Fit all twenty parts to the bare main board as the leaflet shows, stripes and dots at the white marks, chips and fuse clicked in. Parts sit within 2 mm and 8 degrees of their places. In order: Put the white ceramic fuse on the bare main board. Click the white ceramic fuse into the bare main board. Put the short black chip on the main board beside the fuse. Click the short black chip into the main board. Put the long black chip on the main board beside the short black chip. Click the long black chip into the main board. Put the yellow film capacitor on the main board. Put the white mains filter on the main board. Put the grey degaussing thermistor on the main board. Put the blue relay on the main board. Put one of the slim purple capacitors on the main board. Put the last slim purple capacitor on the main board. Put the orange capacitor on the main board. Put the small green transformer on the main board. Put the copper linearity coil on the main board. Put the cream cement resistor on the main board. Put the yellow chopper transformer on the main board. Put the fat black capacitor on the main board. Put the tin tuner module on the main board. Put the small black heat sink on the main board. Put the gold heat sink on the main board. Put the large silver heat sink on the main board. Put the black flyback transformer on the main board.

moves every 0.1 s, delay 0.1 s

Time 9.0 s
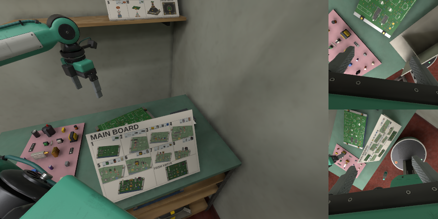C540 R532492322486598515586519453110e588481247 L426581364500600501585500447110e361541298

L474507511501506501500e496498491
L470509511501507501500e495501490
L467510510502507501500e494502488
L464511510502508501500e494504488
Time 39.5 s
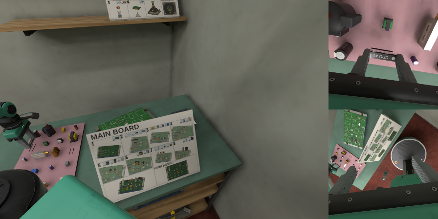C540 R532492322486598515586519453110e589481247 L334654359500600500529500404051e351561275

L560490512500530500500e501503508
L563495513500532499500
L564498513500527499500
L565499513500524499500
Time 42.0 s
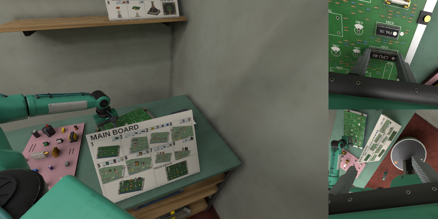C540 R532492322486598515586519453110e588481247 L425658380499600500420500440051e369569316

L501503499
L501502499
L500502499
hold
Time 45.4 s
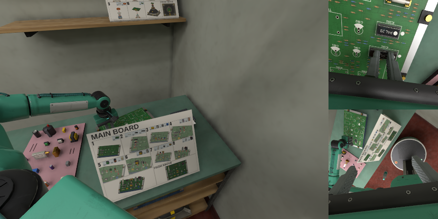C540 R532492323486598515586519453110e587481249 L425659382500600500420500440015e369568318

L494489499
L486483499501499500526
L472482499501495500500
L459486501501488500500
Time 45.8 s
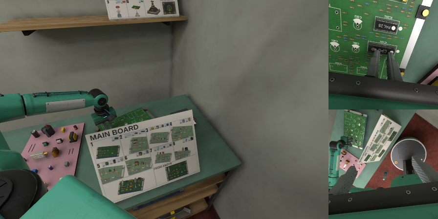C541 R532492322486598515586519453110e588481246 L421654380500600500421500439032e366567311

L449492504500474500500
L444495505500463500500
L439497505500461500500
L435498504500463500500
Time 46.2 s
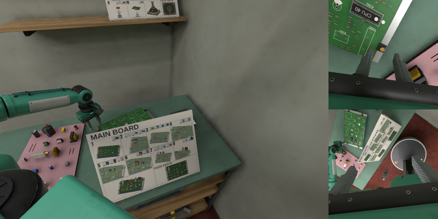C540 R532492322486598515586519453110e588481247 L399651382500600500451500413041e361565303

L433499504500463500500
L435500504501462501500
L442502503501463501500
L451503503500466501500
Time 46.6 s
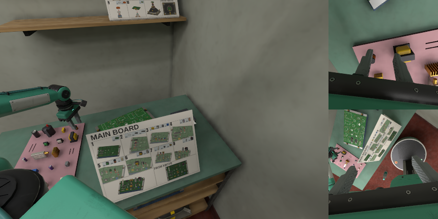C540 R532492322486598515586519453110e588481247 L372652384500600500503500400041e358564298

L458507503500479500500
L464511502
L476513501
L489512499500500501500
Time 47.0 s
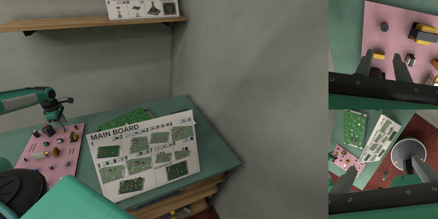C540 R532492322486598515586519453110e588481247 L355656386501600500528500404041e360565301

L497507499
L500502499
hold
hold
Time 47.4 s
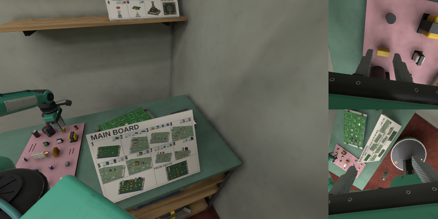C540 R532492322486598515586519453110e588481247 L353659386500600500529500404041e360565302

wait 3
L501499498
hold
hold
L500499499
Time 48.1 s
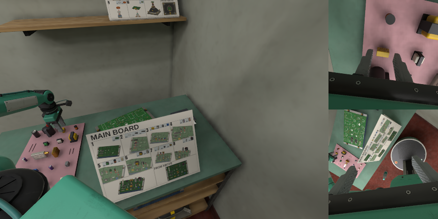C540 R532492322486598515586519453110e588481247 L353659386500600500529500404041e360565302

hold
L501501499
L501506499
L500509499
L500510499
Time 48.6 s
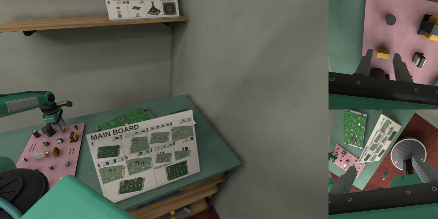C540 R532492322486598515586519453110e588481247 L353661386500600500528500404041e361566303

L500507499
L500504499
L500501498
hold
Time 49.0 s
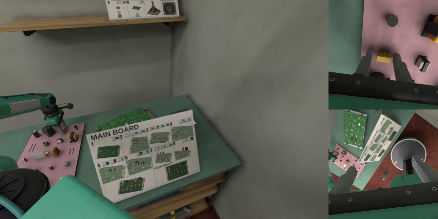C540 R532492322486598515586519453110e588481247 L353664386500600500529500404041e361566304

hold
L501498499500500500475
hold
hold
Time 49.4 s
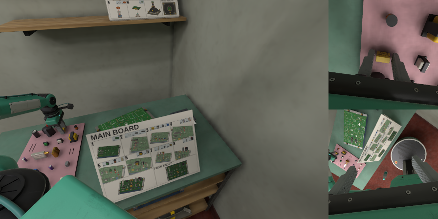C540 R532492322486598515586519453110e588481247 L353664386500600500529500404025e361566304

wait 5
L500498499
hold
hold
hold
L500492499
L501485499
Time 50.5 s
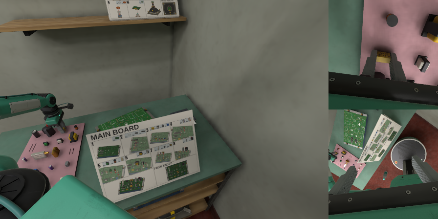C540 R532492322486598515586519453110e588481247 L353663386500600500528500404025e361566303

L505478499
L511474499501498500500
L525474500501492500500
L539478500500484500500
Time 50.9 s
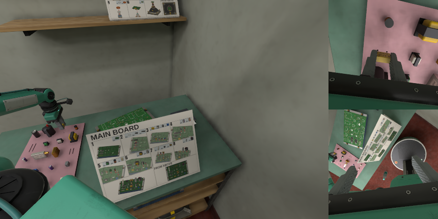C540 R532492322486598515586519453110e589481247 L358654386500600501533501406025e359564300

L550485501500472500500
L557491502500462500500
L563496501500459500500
L566498499500461499500
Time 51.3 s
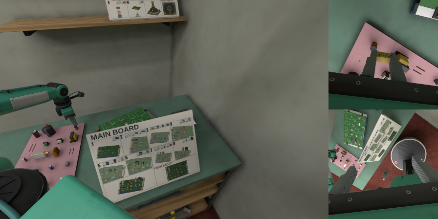C540 R532492322486598515586519453110e588481247 L381650387499600500573501432025e360564302

L568499495501462499500
L567499490501461500500
L567499485500461500500
L566498482500461499500
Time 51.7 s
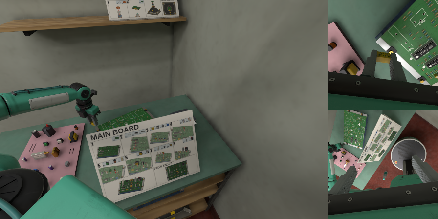C540 R532492322486598515586519453110e588481247 L409650384499600500598501480025e364567309

L564499478500461499500
L562499475501460499500e513504519
L555500476501459499500e514503519
L547501479500460499500e514504518
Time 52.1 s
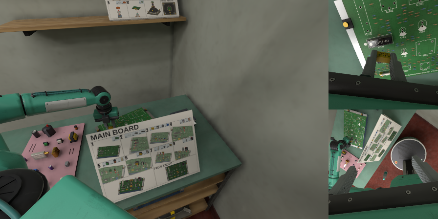C540 R532492322486598515586519453110e588481247 L434650375499600501593500537025e369569316

L540506481500472499500e514506517
L533509484500486499500
L522511489
L511511494
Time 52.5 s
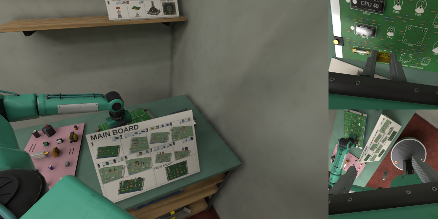C540 R532492322486598515586519453110e588481247 L448655369500600500580500560025e374571322

L505507497
hold
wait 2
L499499499
L499501500
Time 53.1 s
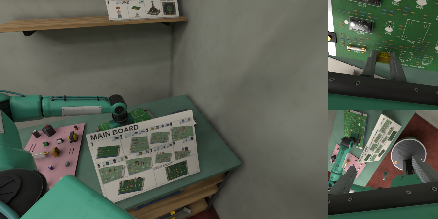C540 R532492322486598515586519453110e588481247 L449656369500600500580500560025e375572322

L500502500
L500503499
L500503499
L500504499
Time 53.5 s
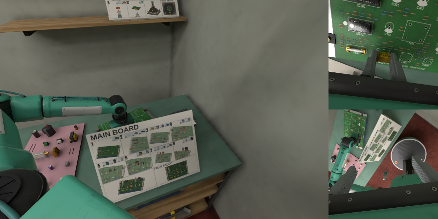C540 R532492322486598515586519453110e588481247 L449658369500600500580500560025e375572323

L500504499
L500504499
hold
hold
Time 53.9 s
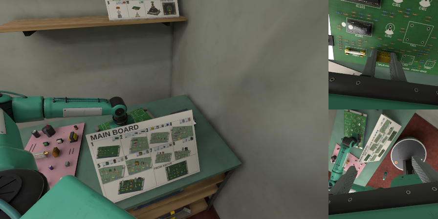C540 R532492322486598515586519453110e588481247 L449659369500600500580500560025e375573323

hold
L501500499500500500510
hold
hold
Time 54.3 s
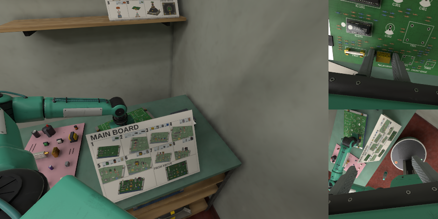C540 R532492322486598515586519453110e588481247 L449660369500600500580500560035e375573323

hold
L500497498
L500489498
L499479499
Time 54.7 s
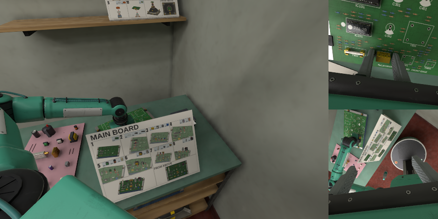C540 R532492322486598515586519453110e588481247 L449658369500600500580500560035e375572323

L492470499
L481466499500501501503
L463473498500504501500
L447483498500507500500
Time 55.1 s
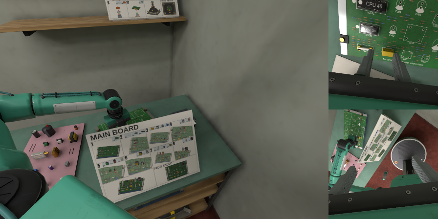C540 R532492322486598515586519453110e588481247 L440647369500600501582500558038e369568316

L437493497500508500500
L434497497500508500500
L434499497500508501500
L434499498500508501500e483492467
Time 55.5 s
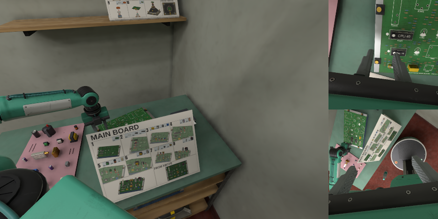C540 R532492322486598515586519453110e588481247 L414645368500600501588500548038e359563299

L433499498500507500500e486494468
L433499497500507500500e489496472
L433500497500508501500
L435502497500510501500
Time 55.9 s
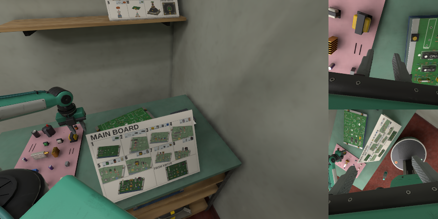C540 R532492322486598515586519453110e588481247 L382645367500600500593500536038e354561286

L441506497500509501500
L449510498500507500500
L459517498
L470522498
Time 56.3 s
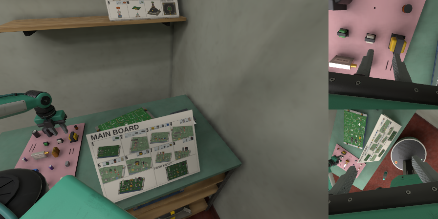C540 R532492323486598515586519453110e588481247 L364650367501600500596499529038e352559282

L483521498500500501500
L493516499
L499508499
hold
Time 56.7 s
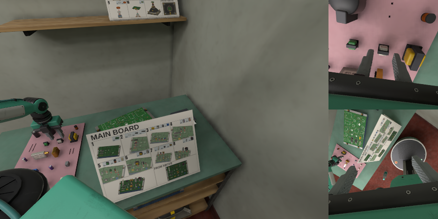C540 R532492322486598515586519453110e589481247 L359657367500600500596500528038e353560285

hold
hold
L500504499
L500510500
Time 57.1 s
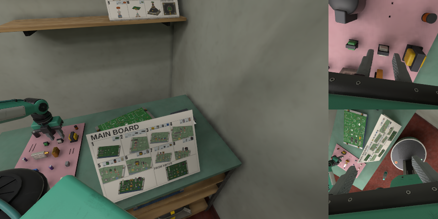C540 R532492322486598515586519453110e588481247 L359659367500600500596500529038e353560285

L500512500
L500510499
L500507498
L501503499
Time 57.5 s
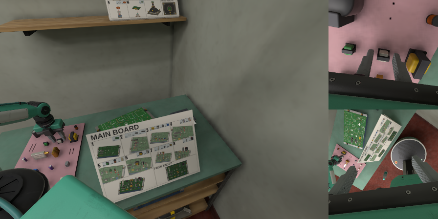C540 R532492322486598515586519453110e588481247 L359663367500600500596500529038e354560287

hold
hold
L500499498500499500475
hold
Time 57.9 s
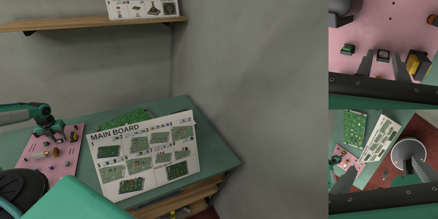C540 R532492322486598515586519453110e588481247 L359663367500600500596500529026e354560288

hold
hold
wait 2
L501493499e499502498
L501486499e498502494
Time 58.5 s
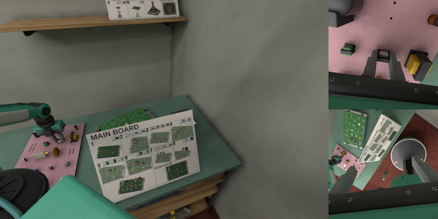C540 R532492322486598515586519453110e588481247 L359663367500600500596500529023e354561287

L502479499
L505474499
L516468501
L530465502
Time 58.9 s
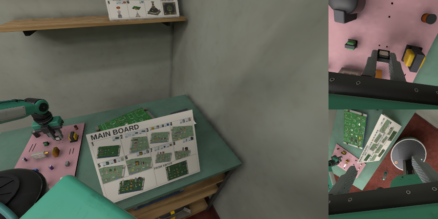C540 R532492322486598515586519453110e588481247 L360655367500600500596500529023e353560283

L545470503500497500500
L556478504500494500500
L562488505500492500500
L564494505500492500500
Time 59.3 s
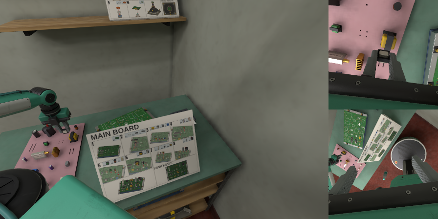C540 R532492322486598515586519453110e588481247 L380644369499600500594501535023e354560286

L564497505500493499500
L564498504500494499500
L564499504501494499500
L564499504501494500500
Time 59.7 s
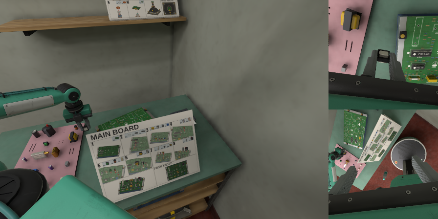C540 R532492322486598515586519453110e588481247 L406643371500600500590500544023e359563299

L563499504500494500500
L564499505500493500500
L563501504500492499500e528510541
L561503504501492499500e531507540
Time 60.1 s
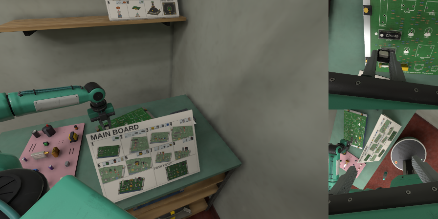C540 R532492322486598515586519453110e588481247 L433643374499600500585501553023e368568315

L555506504501493499500
L548511503
L537517502500498500500
L526522501
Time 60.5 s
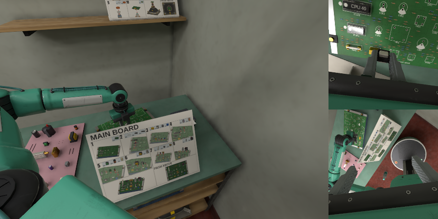C540 R532492322486598515586519453110e588481247 L454647376500600500580500559023e380572328

L514520499
L506515499
L502507498
L500502498
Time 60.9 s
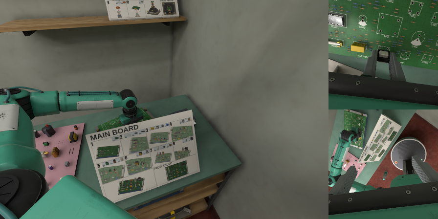C541 R532492322486598515586519453110e588481247 L460655376500600500580500560023e384574331

hold
L500499499
hold
L500499499
L500500499
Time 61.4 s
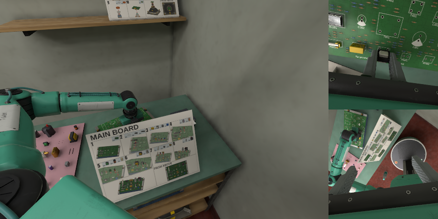C540 R532492322486598515586519453110e588481247 L459656376500600500580500560023e384575331

L500501499
L500502499
L500503498
L501504498
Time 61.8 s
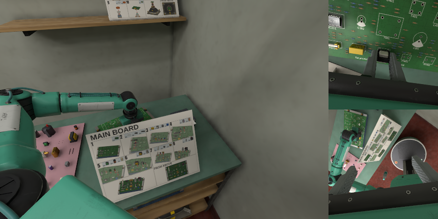C540 R532492322486598515586519453110e588481247 L459657376500600500580500560023e384575331

L501505499
L500504499
L500502499
hold
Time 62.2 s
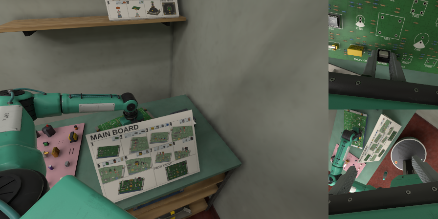C540 R532492322486598515586519453110e588481247 L459659377500600500580500560023e384576331

hold
hold
L500501499500500500510
hold
hold
